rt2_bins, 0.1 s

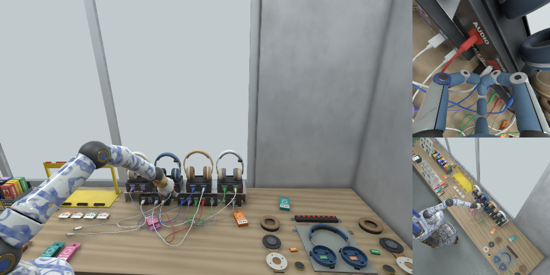R 729 -256 103, 61 -9 -79, 29 -90 32, 2, tips 0 -11 133, 7 3 131, -6 5 135. Base. Camera -289 -551 784, 94 8 -33, 7 -100 -4

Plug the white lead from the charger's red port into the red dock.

0 129 128 128 128 128 128 255 128 128 128 128 128 128 128 128 128 128 128 128
